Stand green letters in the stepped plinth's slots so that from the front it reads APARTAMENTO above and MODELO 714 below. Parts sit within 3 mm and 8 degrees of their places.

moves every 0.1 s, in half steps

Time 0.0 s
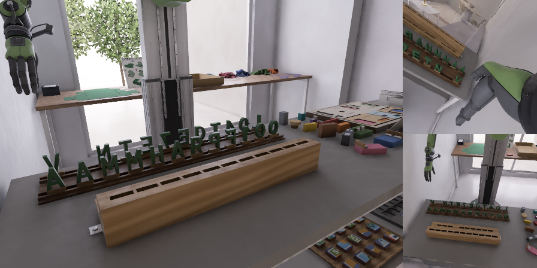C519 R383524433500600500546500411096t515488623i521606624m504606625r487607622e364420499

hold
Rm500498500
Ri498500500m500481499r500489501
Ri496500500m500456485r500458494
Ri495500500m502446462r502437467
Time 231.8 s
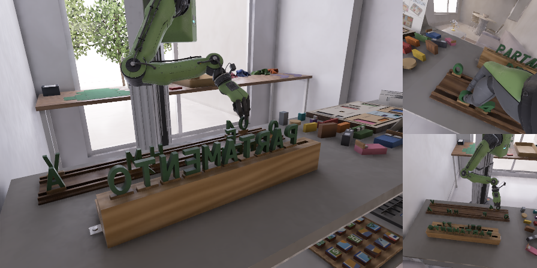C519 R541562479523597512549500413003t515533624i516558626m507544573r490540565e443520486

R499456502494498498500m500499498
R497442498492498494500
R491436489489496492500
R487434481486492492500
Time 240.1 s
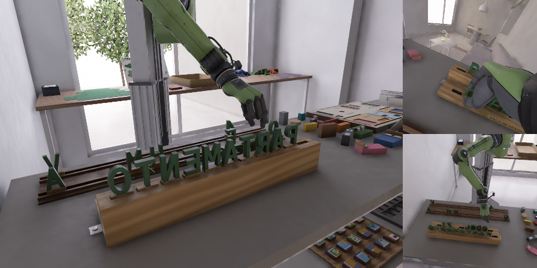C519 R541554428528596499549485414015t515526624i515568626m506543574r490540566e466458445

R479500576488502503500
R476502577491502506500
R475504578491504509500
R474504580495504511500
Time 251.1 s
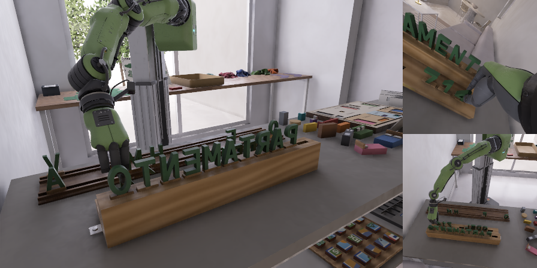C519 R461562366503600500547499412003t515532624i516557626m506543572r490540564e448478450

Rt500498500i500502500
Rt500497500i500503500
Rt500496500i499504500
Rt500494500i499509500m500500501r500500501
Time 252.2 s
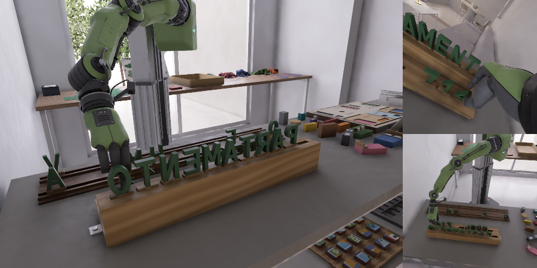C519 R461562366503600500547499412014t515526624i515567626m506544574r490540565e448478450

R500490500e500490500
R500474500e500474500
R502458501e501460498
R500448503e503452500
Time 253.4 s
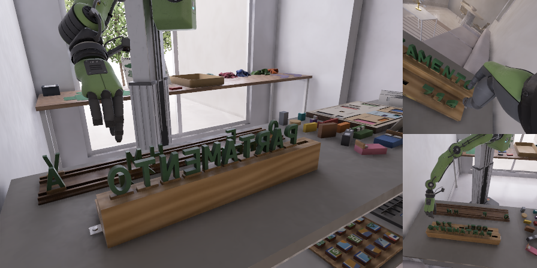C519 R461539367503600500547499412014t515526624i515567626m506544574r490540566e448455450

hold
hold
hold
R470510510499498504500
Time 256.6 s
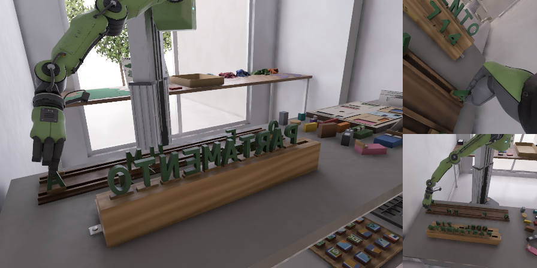C519 R416565382477597488549500413003t515532625i516557626m506544573r490540565e434477464

hold
hold
R500498500
R500490500e500492500
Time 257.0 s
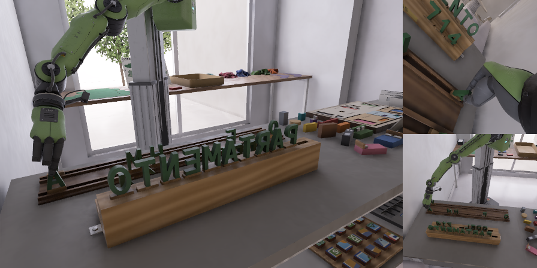C519 R416564382478597488549501413003t515532624i516557626m506544572r490540563e434477464

R500478500e502480501
R500472500e502472501
R502478501e502478501
hold
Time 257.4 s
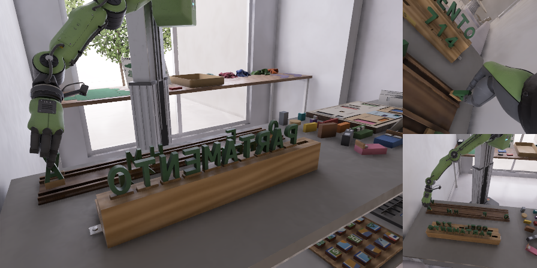C519 R416559382478597488549500413003t515532624i516557626m506544572r490540563e434472464

hold
R500502500
hold
hold
R532492486499492509500
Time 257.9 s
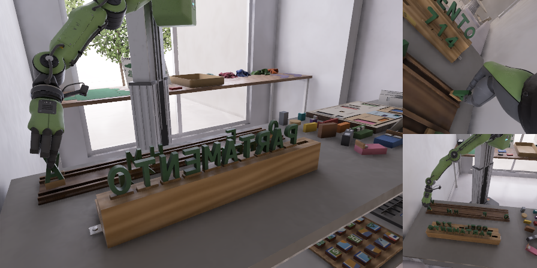C519 R416560382478597488549501413003t515532624i516557626m506544572r490540563e434472464

R564488473495486516500
R580488475495484521500
R582490483492484521500
R581490490489484522500
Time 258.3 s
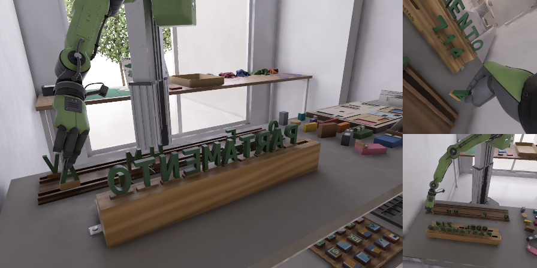C519 R429558378467593482557505418003t515532624i516557626m506544572r490540563e435462458

R578490498486486522500
R575490503486488522500
R572486506485488521500
R570482509483488520500
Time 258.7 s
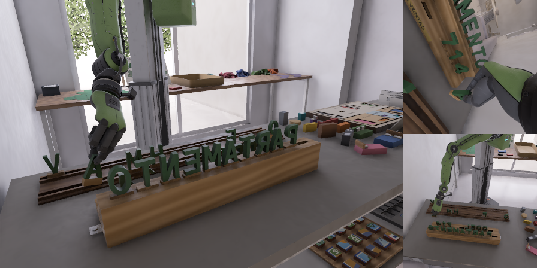C519 R445556377455584469564507424003t515532624i516557626m506544572r490540563e440455454

R571478512483488520500
R571474515481490519500
R573470516480492517500
R579464518479492515500
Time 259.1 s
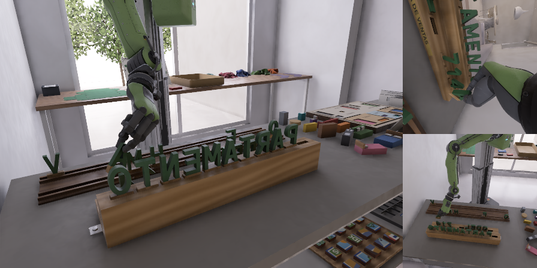C519 R461550379446571455569507428003t515532624i516557626m506544572r490540563e446451450

R586458518481494509500
R590458519483498500500
R594460517487500491500
R595462515490502483500
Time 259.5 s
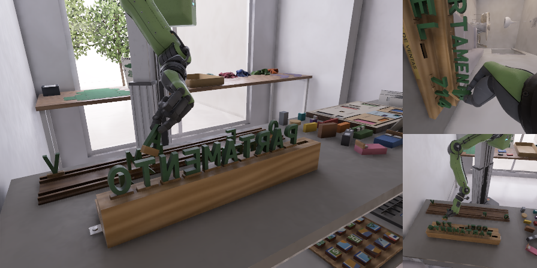C519 R482540383447563443572497430003t515532624i516557626m506544572r490540563e451450449

R595464512494504478500
R595466512497504473500
R597464514500504473500
R597466514501506471500
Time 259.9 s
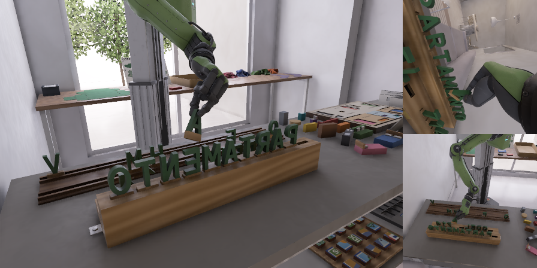C519 R503533386457570443567483428003t515532624i516557626m506544572r490540563e452457450

R597468514504506468500
R597474514506504468500
R598482515511506468500
R597492516514506468500
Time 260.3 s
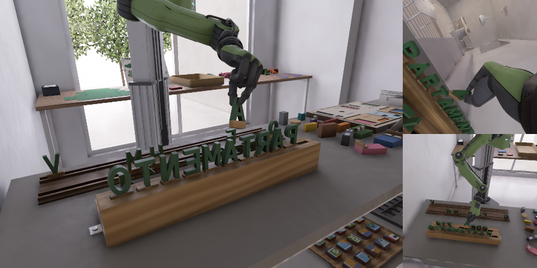C519 R523529389470580447560472425003t515532624i516557626m506544572r490540563e457471454

R599500518515506469500
R599506518517506473500
R599510520518504479500
R597514524521502485500
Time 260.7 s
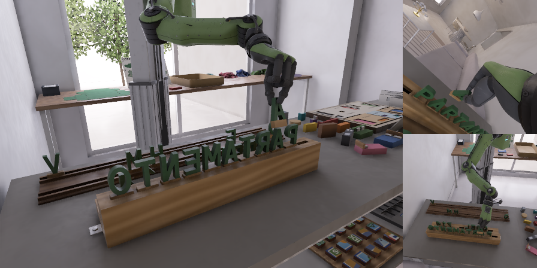C519 R548530394487591461548472417003t515532624i516557626m506544572r490540563e473486461

R596518525521502491500
R586524528524502498500
R572526530524502505500
R548528530522500511500
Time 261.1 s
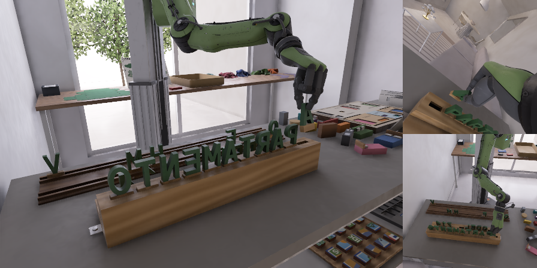C519 R566536401488597478546486412003t515532624i516557626m506544572r490540563e495491469

R527530527521500515500
R508528523517500517500
R497520518514500515500
R496512509507500510500
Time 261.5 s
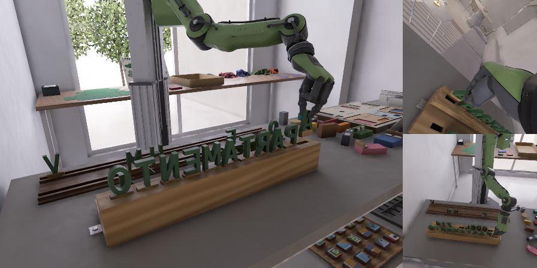C519 R569542407476597491547503412003t515532624i516557626m506544572r490540563e506489472

hold
hold
hold
R500502500
R500510500e500510500
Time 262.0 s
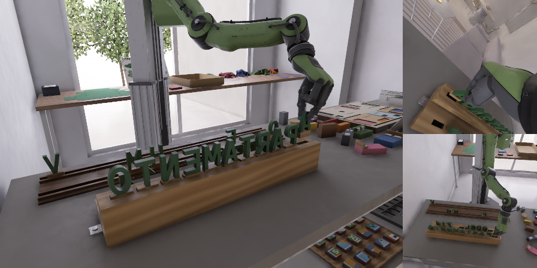C519 R569542407475596492547505412003t515532624i516557626m506544572r490540563e507489472

R499516502e500518500
R500512500e500514500
hold
R500500500
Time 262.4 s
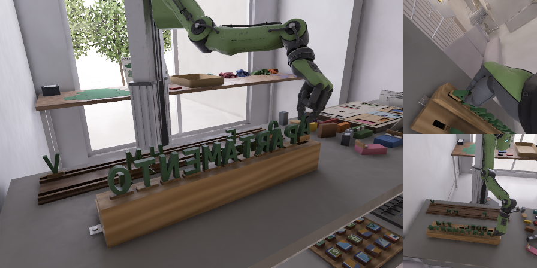C519 R569545407474596492547505412003t515532624i516557626m506544572r490540563e507492472

hold
hold
hold
hold
hold
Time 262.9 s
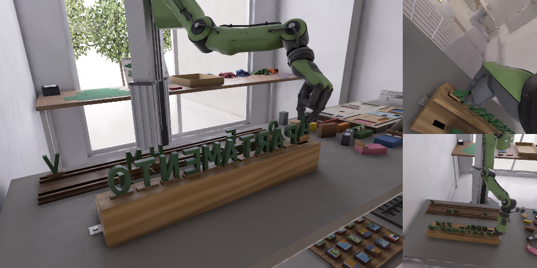C519 R569545407475596492547505412003t515532624i516557626m506544572r490540563e507492472

hold
R500502500
R500514500e500514500
R502524501e500526500
R502524501e500524500
